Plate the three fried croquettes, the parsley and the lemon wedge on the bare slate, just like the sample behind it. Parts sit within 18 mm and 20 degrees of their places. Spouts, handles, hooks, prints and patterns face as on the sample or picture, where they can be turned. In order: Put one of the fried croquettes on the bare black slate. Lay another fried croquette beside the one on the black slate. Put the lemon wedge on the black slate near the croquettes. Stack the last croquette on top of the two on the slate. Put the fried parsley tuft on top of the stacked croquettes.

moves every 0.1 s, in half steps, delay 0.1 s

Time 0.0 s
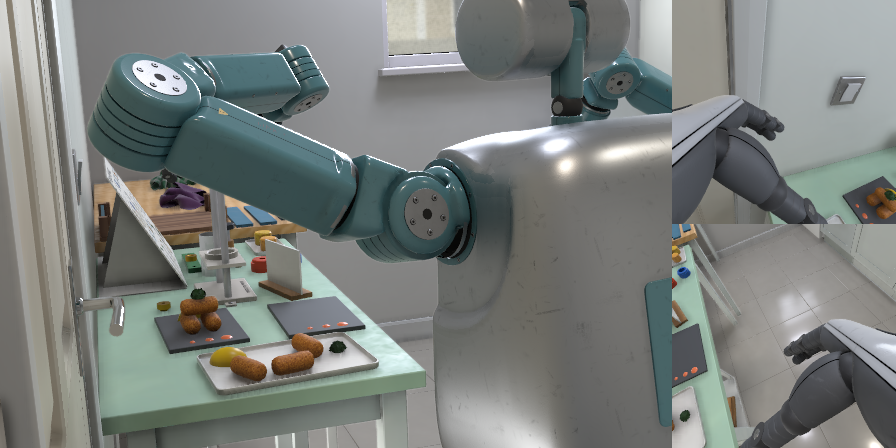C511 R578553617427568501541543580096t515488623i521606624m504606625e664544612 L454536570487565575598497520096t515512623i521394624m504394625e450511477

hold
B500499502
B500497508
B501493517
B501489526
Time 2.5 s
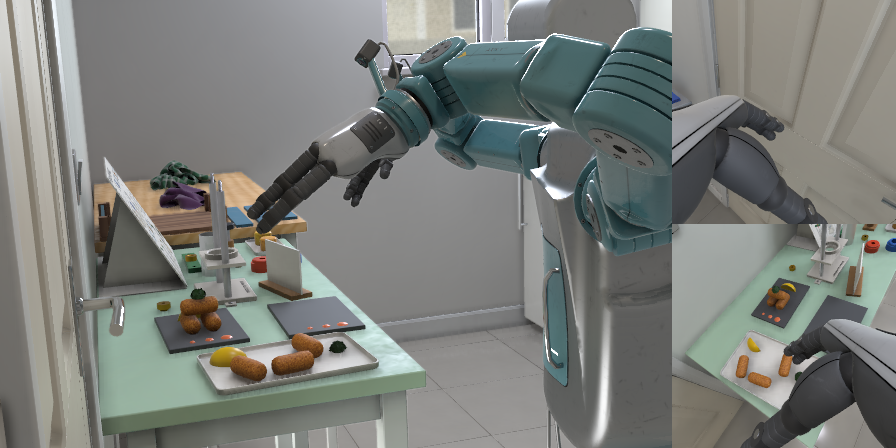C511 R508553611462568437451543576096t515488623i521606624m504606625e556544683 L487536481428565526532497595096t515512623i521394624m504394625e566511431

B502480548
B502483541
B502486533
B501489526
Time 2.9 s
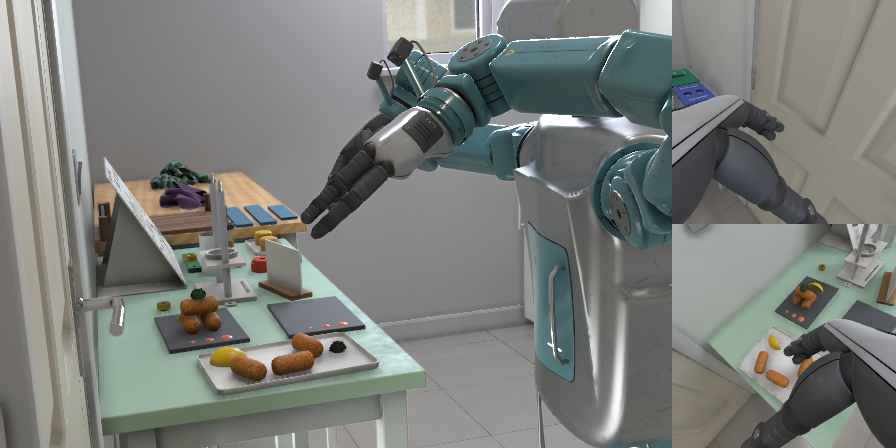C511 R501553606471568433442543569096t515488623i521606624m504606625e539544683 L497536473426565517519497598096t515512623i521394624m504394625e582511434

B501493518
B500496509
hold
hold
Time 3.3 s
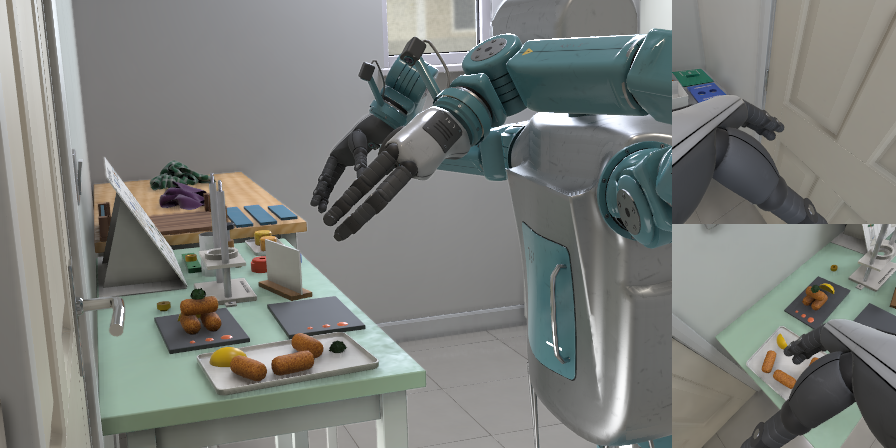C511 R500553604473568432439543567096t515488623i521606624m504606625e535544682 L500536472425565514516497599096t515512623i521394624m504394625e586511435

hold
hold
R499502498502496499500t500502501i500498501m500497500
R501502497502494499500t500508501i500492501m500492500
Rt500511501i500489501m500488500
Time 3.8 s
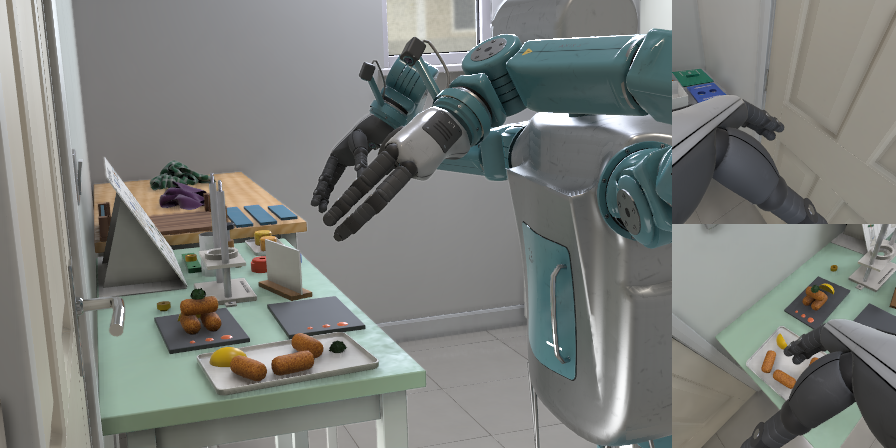C511 R500553604474569432438543566096t515489624i521604625m504605625e535545682 L500536472425565514516497599096t515512623i521394624m504394625e586511435

Rt500512500i500487500m500488500
Rt500512500i500489500m500488500
Rt500512500i500489500m500488500
Rt500512500i500489500m500488500
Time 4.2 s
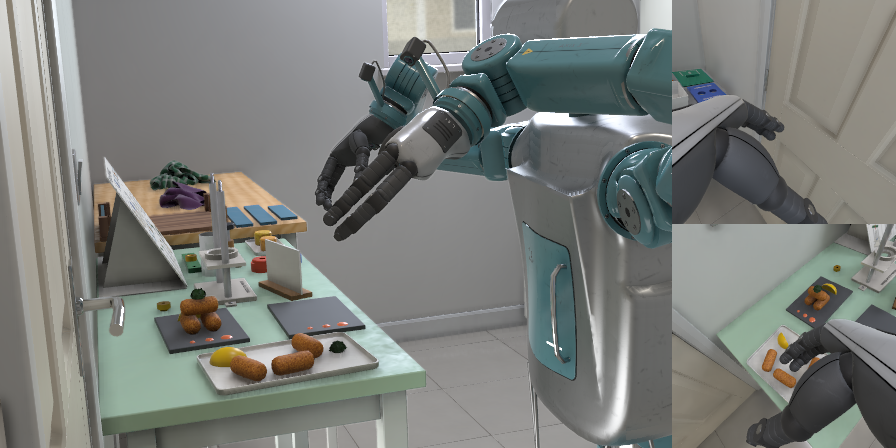C511 R500553604475569432438543566069t515505624i521588626m504589625e535545682 L500536472425565514516497599096t515512623i521394624m504394625e586511435

Rt500507500i500497500m500499500
R500502500503498501500t500499500i500499500m500499500
R501502497503494501500t500502500i500498500m500497500
R500504496504490500500t500510499i500492499m500494499
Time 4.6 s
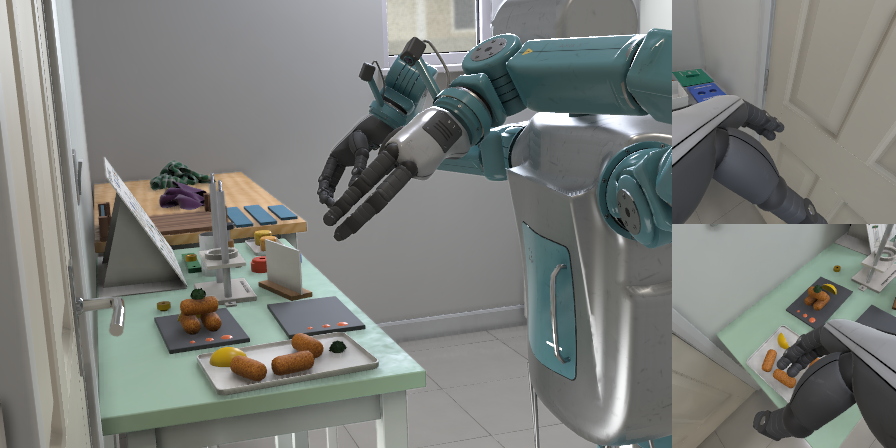C511 R500554604475569432437542565056t515512624i521582626m504583625e535545682 L500536472425565514516497599096t515512623i521394624m504394625e586511435

R501506493506486499500t499500500i500499500m500499500
R503508492506482499500t500499500i500501500m500499500e496512497
R502510490508476498500t500497500i500502500e496514497
R502512490509472500500e498514496
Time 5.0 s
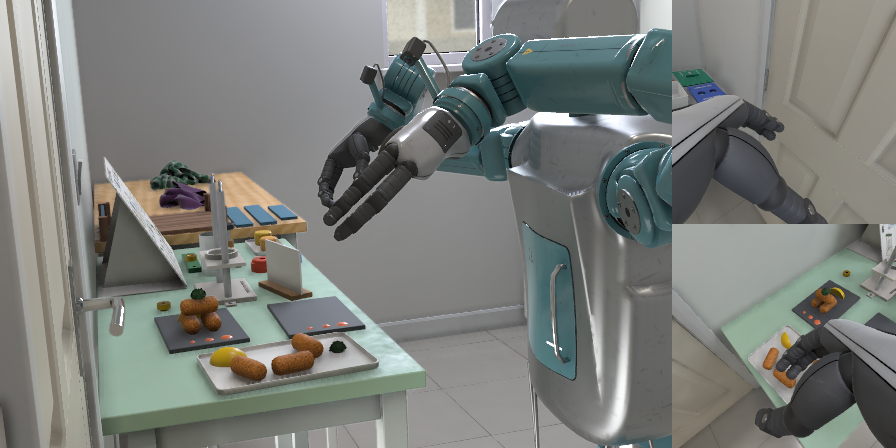C511 R501555602484572433430539560050t515514624i521579625m504579625e534547682 L500536472425565514516497599096t515512623i521394624m504394625e586511435

R503514488512468501500e494520496
R505516487512464503500e496520495
R505516487512460503500e497518495
R506516488512456503500e498522496
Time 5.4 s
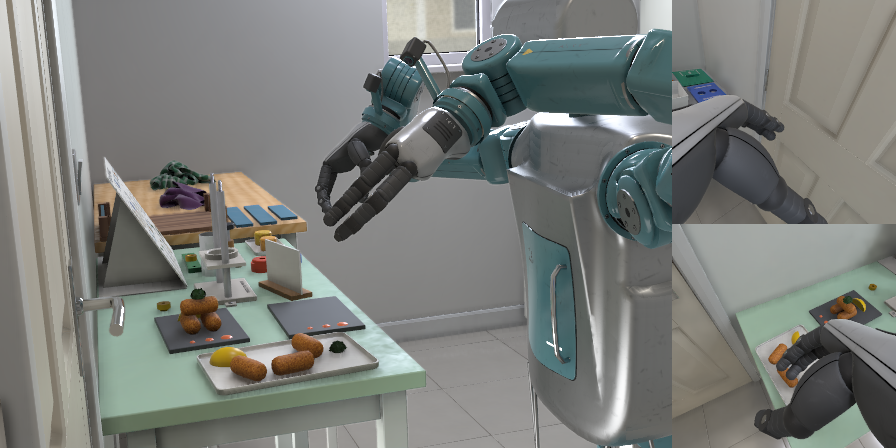C511 R502558600499578437416534543049t515515624i521579625m504579625e533550681 L500536472425565514516497599096t515512623i521394624m504394625e586511435

R504520489513452505500e497528495
R504522489514450507500e497530495
R505522491513448509500e499530494
R503522492512446512500e499534494
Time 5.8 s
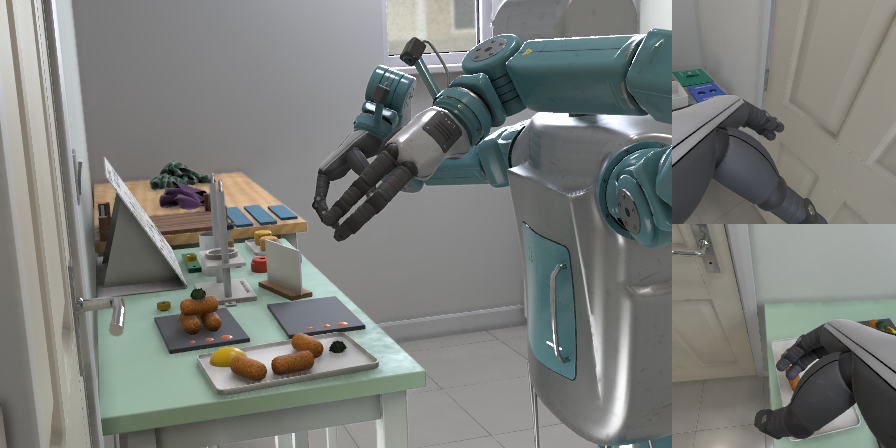C511 R504563598516584448405527514049t515515624i521579625m504579625e533556679 L500536472425565514516497599096t515512623i521394624m504394625e586511435

R501524493510442513500e501534493
R500526496511440515500e504534494
R499528498509440518500e507536492
R497528499508440521500e508538494
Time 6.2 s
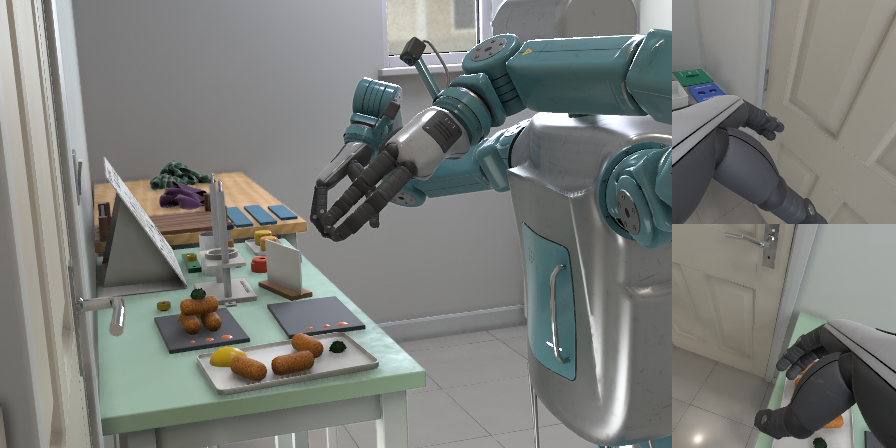C511 R504568597526590465405518474049t515515624i521579625m504579625e534564678 L500536472425565514516497599096t515512623i521394624m504394625e586511435

R494530501507440523500e510538493
R492530502506442526500e512540492
R491532504505442529500e514540491
R489534505504444531500e516540492
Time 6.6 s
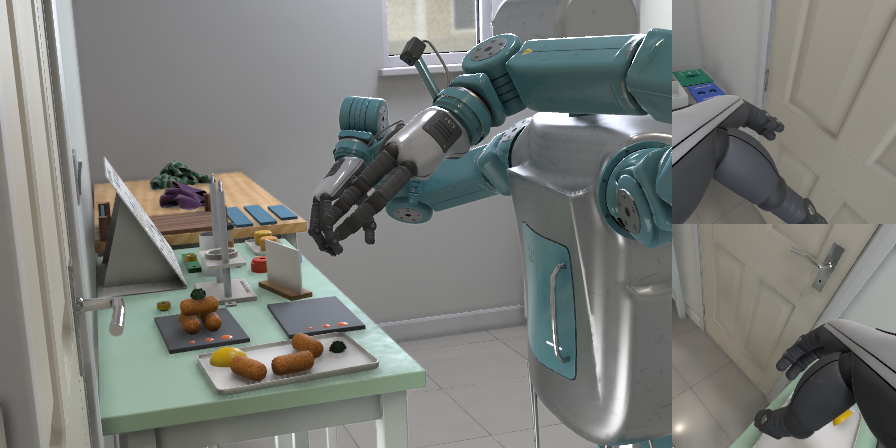C511 R503575598522595480423504437049t515515624i521579625m504579625e536572676 L500536472425565514516497599096t515512623i521394624m504394625e586511435

R486536507502446532500e519540493
R484536508503448534500e519538493
R482536509501450535500e521538492
R480536509500452538500e523536493
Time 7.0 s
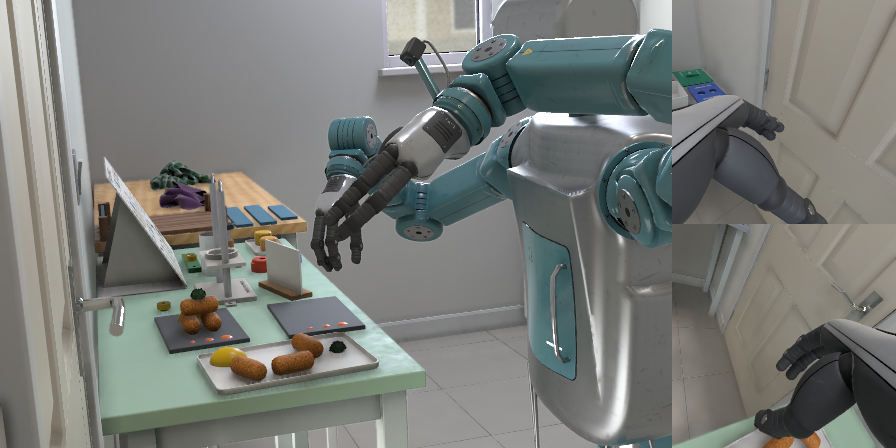C511 R499583600505599487454490412049t515515624i521579625m504579625e540581675 L500536472425565514516497599096t515512623i521394624m504394625e586511435

R480538509500454538500e526534494
R481538511500458538500e528532493
R481536511501462539500e528532493
R481536511501466539500e528530493
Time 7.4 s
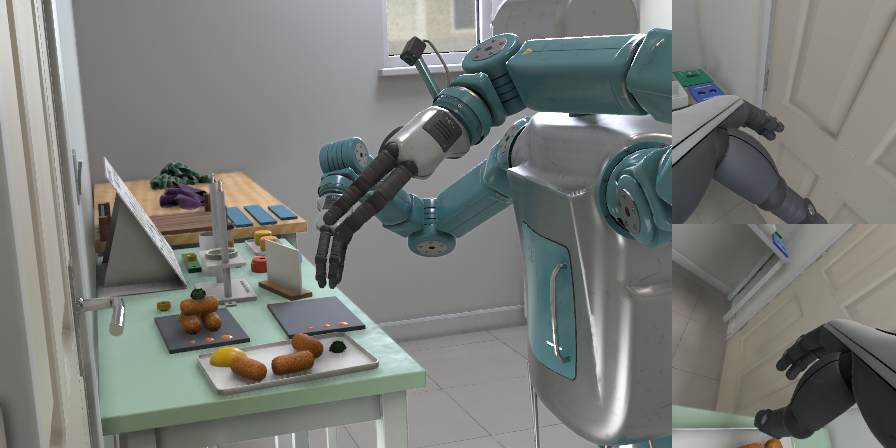C511 R494590602482597484488482402049t515515624i521579625m504579625e546588673 L500536472425565514516497599096t515512623i521394624m504394625e586511435

R482536513502468537500e528528493
R482534513502470537500e529524495
R484534514502474537500e529522495
R486532513503476534500e527522496
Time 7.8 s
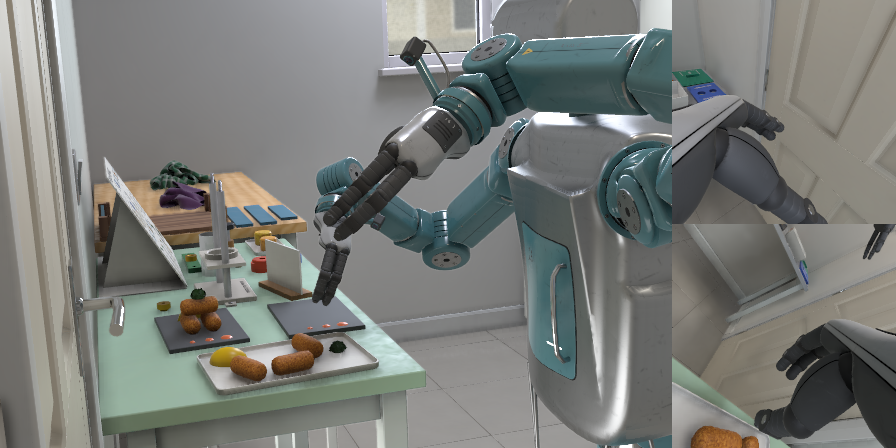C511 R489598604461589478516483403049t515515624i521579625m504579625e552594672 L500536472425565514516497599096t515512623i521394624m504394625e586511435

R488530512504480531500e525518497
R489526514503482530500e525516497
R489524514504484527500e524514495
R491522513503486525500e521512497
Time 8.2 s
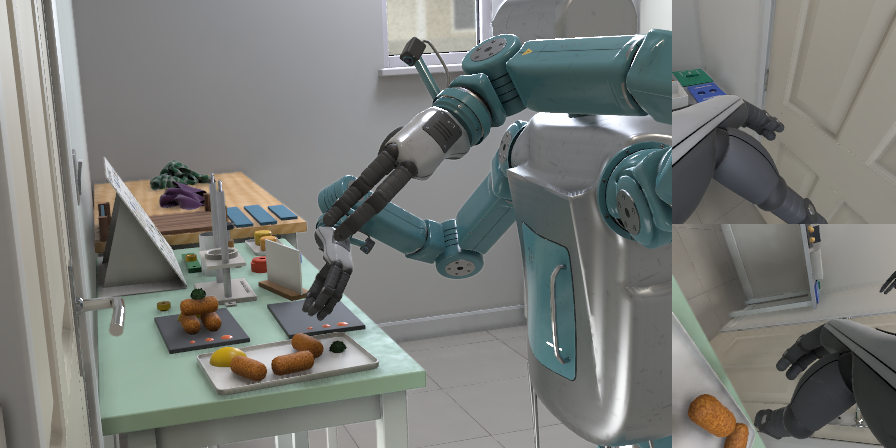C511 R486603607445579472533490406049t515515624i521579625m504579625e558597672 L500536472425565514516497599096t515512623i521394624m504394625e586511435

R494520510503488521500e519510498
R495518509504490518500e517508499
R495514509503492516500e514506498
R497512508502494513500
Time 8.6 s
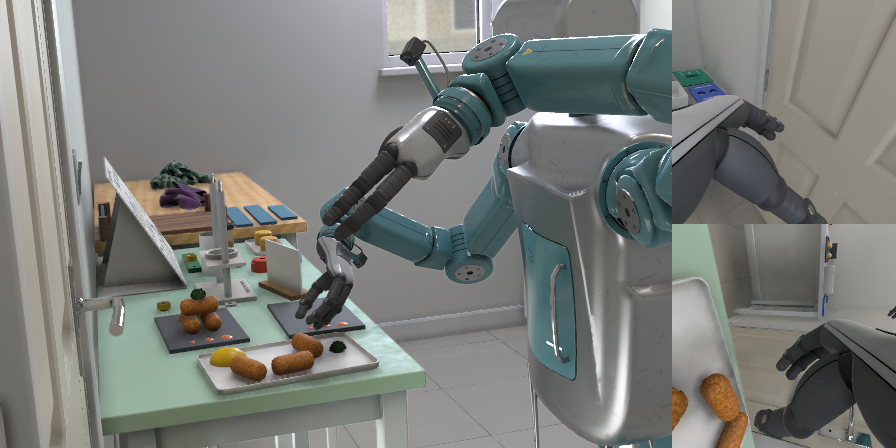C511 R484607609436571469542498409049t515515624i521579625m504579625e561599671 L500536472425565514516497599096t515512623i521394624m504394625e586511435

R498510505502496508500
R499506503
R499502503501500502500
hold
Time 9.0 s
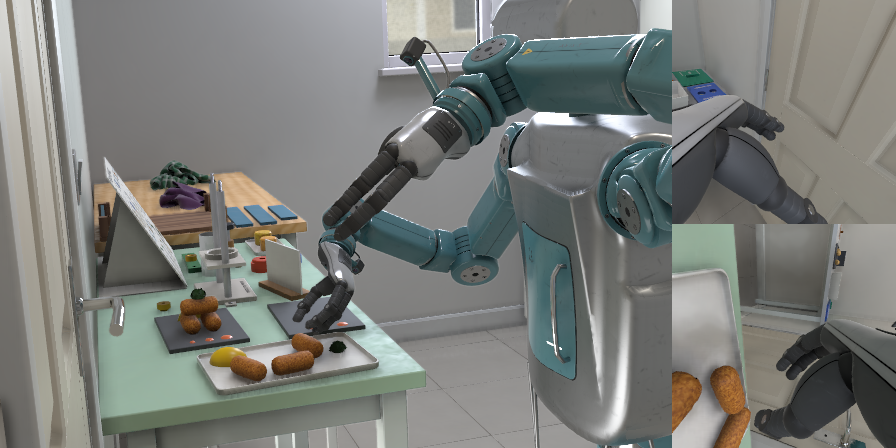C511 R484609610434567468544501410049t515515624i521579625m504579625e563600671 L500536472425565514516497599096t515512623i521394624m504394625e586511435

hold
hold
R490514494
R480528490500498500500
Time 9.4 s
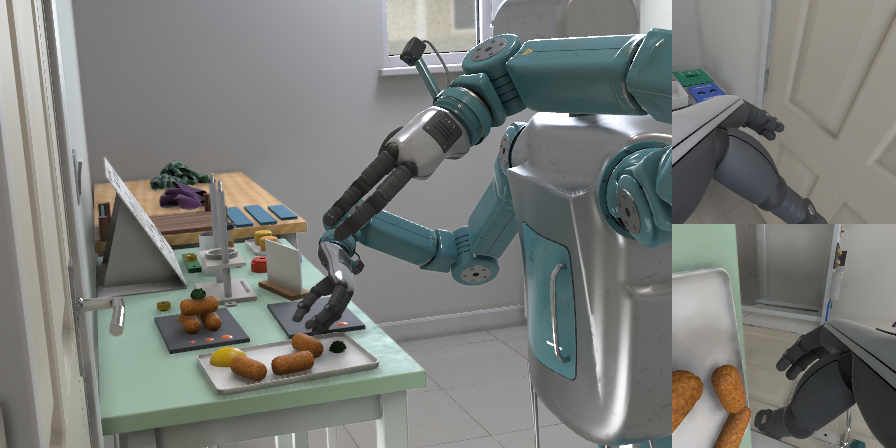C511 R483610610433567468544501410049t515515624i521579625m504579625e562600671 L500536472425565514516497599096t515512623i521394624m504394625e586511435

R477536489
R481538492
R486538493
R490536494
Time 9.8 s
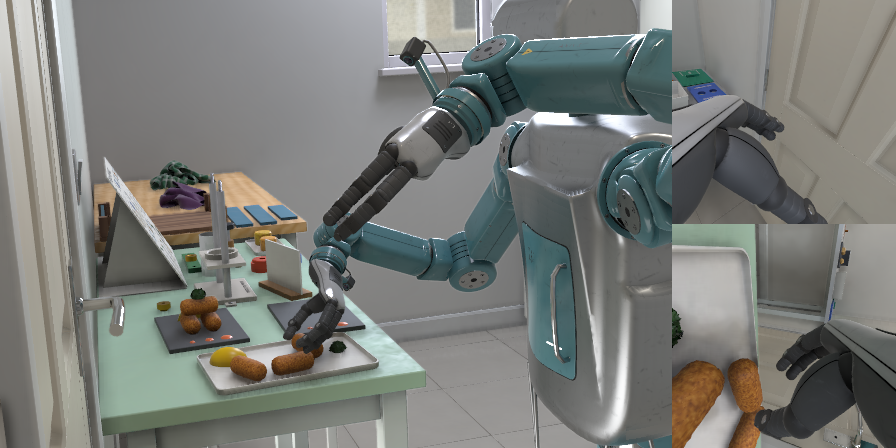C511 R479618608434567467545501411049t515515624i521579625m504579625e561602667 L500536472425565514516497599096t515512623i521394624m504394625e586511435

R494532496
R497528499
R498520501
R498512501
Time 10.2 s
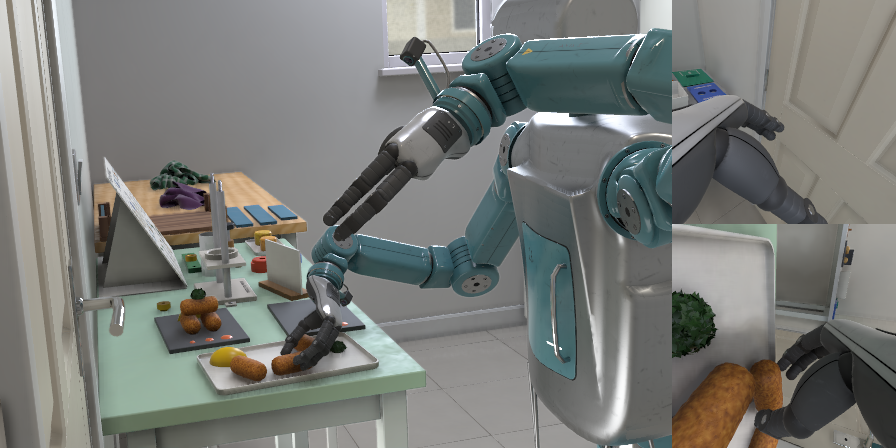C511 R478624607434567467545501411049t515515624i521579625m504579625e561604665 L500536472425565514516497599096t515512623i521394624m504394625e586511435

R500506500
hold
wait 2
R500500500t500506500i500495500m500495500
R500502500t500511500i500489500m500489500
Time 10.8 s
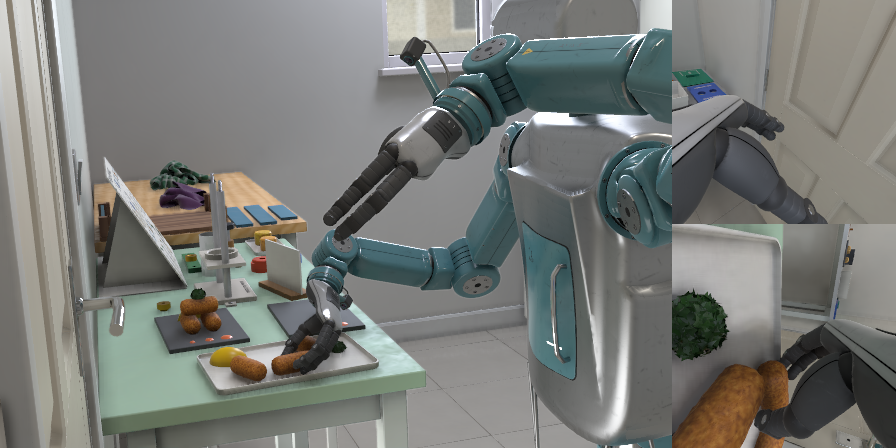C511 R478625607434567467545501411049t515515624i521579625m504579625e561604665 L500536472425565514516497599096t515512623i521394624m504394625e586511435

Rt500512500i500488500m500488500
Rt500510500i500489500m500489500
Rt500508500i500496500m500495500
Rt500501500i500499500m500500499
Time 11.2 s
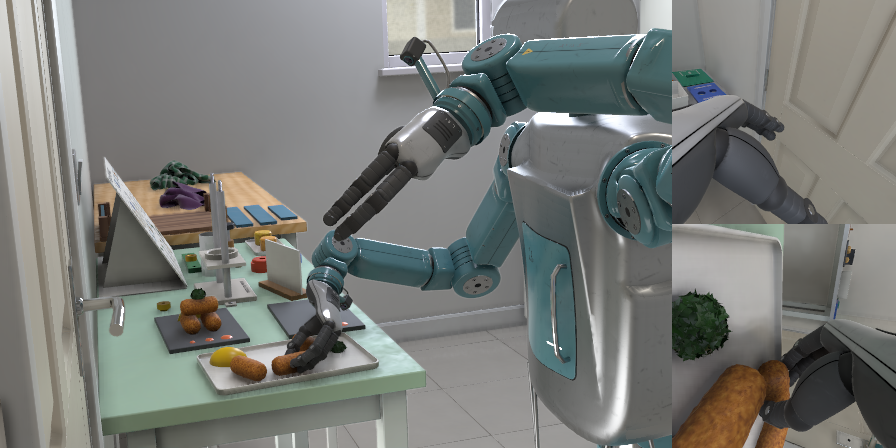C511 R478625607434567467545501411028t515524625i521567626m504567626e562604665 L500536472425565514516497599096t515512623i521394624m504394625e586511435

Rt501502499i500499499
R500498500t501503499m500500499
R500490500t501506499i500495499m500496500
R501480502t500506499
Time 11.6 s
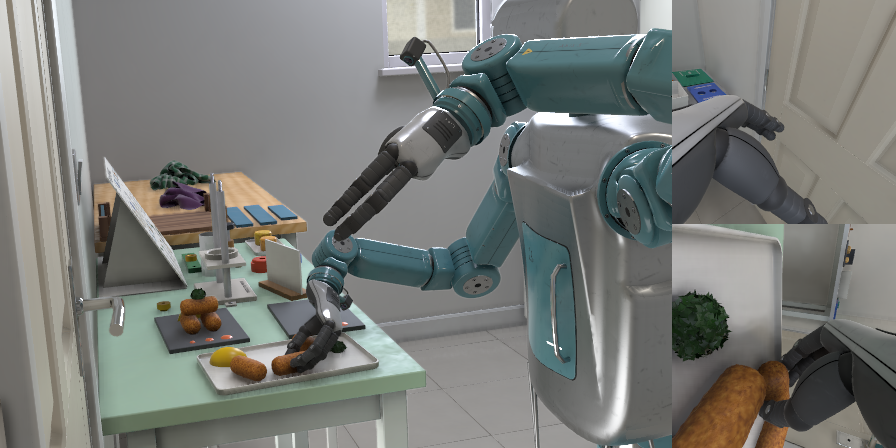C511 R478624607434567467545501411028t515525624i521568625m504567625e561604665 L500536472425565514516497599096t515512623i521394624m504394625e586511435

R501468506
R502458513501504502500
R504458522500516500500
R508466531498526501500
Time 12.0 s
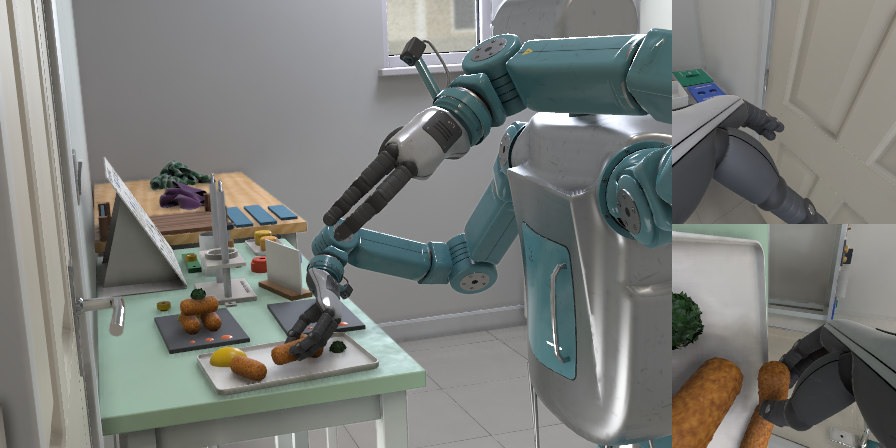C511 R478617609432567469543502410026t515525624i521567625m504565626e562601669 L500536472425565514516497599096t515512623i521394624m504394625e586511435

R511476537498532501500e542502513
R511482541500536500500e545504510
R510486544500538500500e545504507
R508490545500538500500e544504504
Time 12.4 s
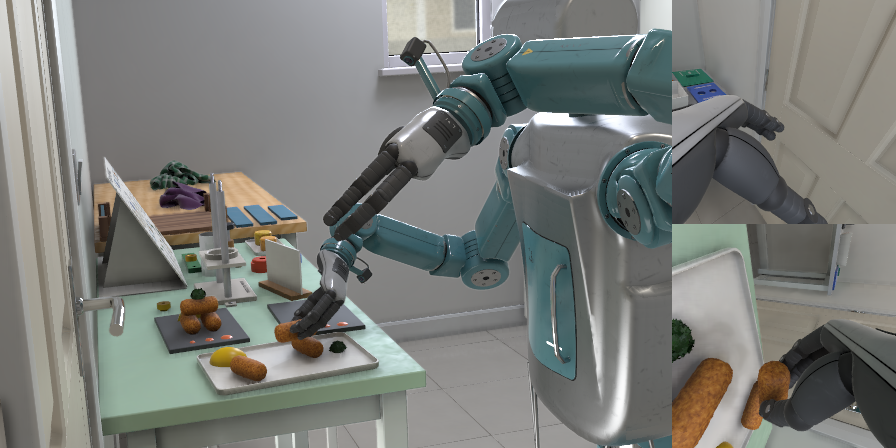C511 R480612618427567486519501402026t515525624i521567625m504565626e571602671 L500536472425565514516497599096t515512623i521394624m504394625e586511435

R510494544500538500500e543506497
R510496544500538500500e541510494
R510498544500536500500e539512488
R508498545500536500500
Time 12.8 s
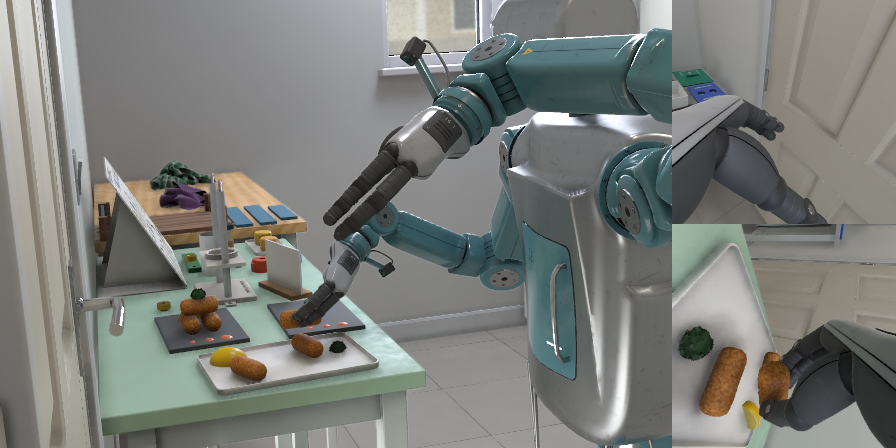C511 R482611629426567507491501400026t515525624i521567625m504565626e580604670 L500536472425565514516497599096t515512623i521394624m504394625e586511435

R508498545500538500500
R508500545500538500500
R508504545500538500500
R508504545500538500500
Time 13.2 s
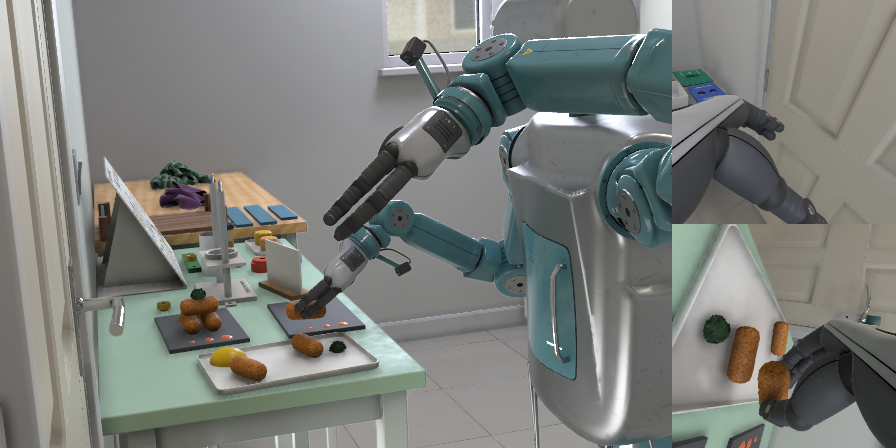C511 R484611639431567527464500407026t515525624i521567625m504565626e586607666 L500536472425565514516497599096t515512623i521394624m504394625e586511435

R508504545502538499500e513522463
R506504546502538499500
R506504546500538500500
R506504546501538502500
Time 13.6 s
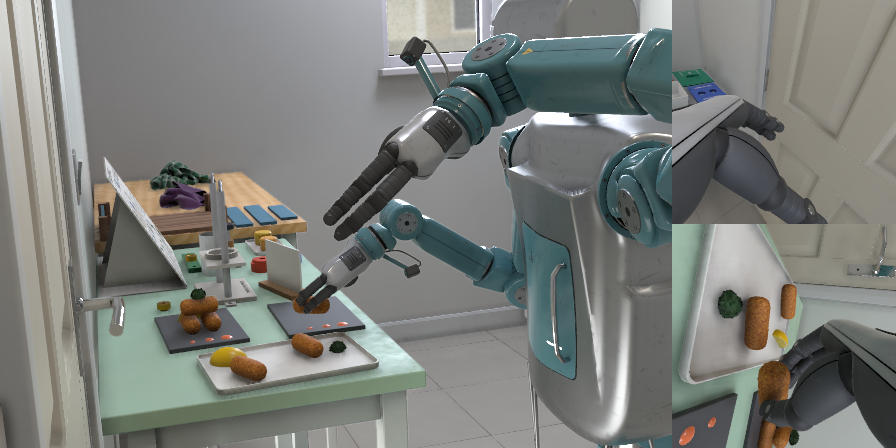C511 R486612650441567545440501420026t515525624i521567625m504565626e588611658 L500536472425565514516497599096t515512623i521394624m504394625e586511435

R505506544501538502500
R505508544500538500500
R506510546500538500500
R506510546500538500500
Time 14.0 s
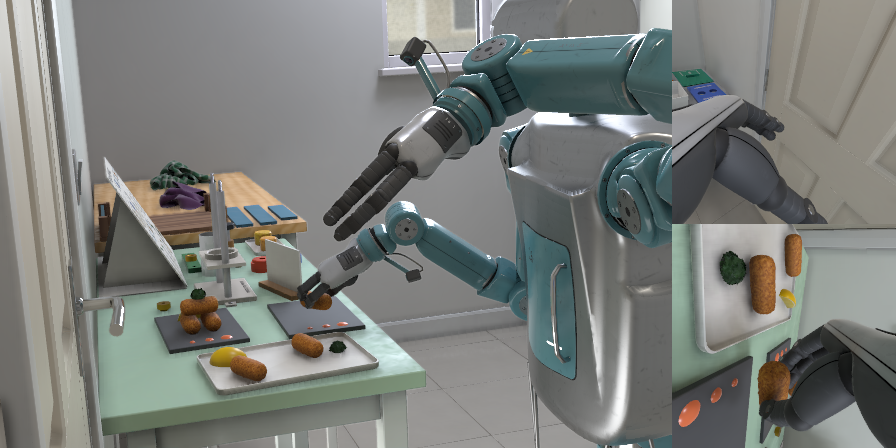C511 R487613660456567559420500440026t515525624i521567625m504565626e588614651 L500536472425565514516497599096t515512623i521394624m504394625e586511435

R505510544500538500500
R505510544502536499500
R506514546502534499500e481512469
R506514546500528500500e485510474
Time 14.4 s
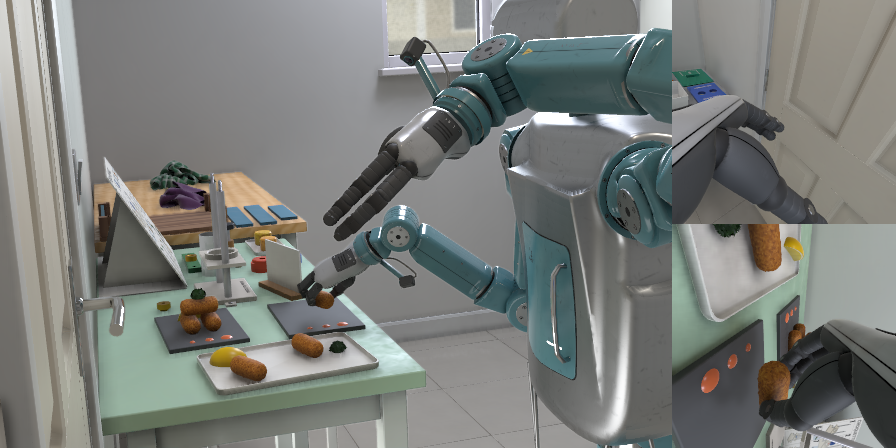C511 R489616670474567569407501464026t515525624i521567625m504565626e585617644 L500536472425565514516497599096t515512623i521394624m504394625e586511435

R507518543500518500500e498504490
R505520539500508500500
R505524529
R504522518
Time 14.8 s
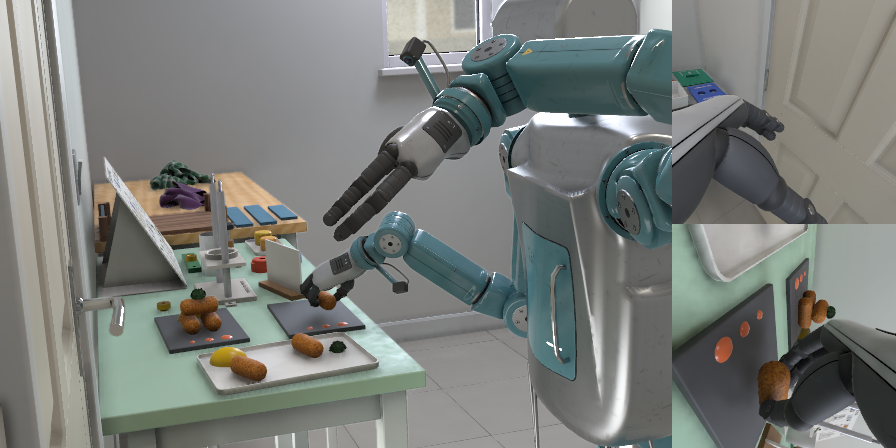C511 R491620679482567572403501475026t515525624i521567625m504565626e585617644 L500536472425565514516497599096t515512623i521394624m504394625e586511435

R502516508
R501510502
R500506500
hold
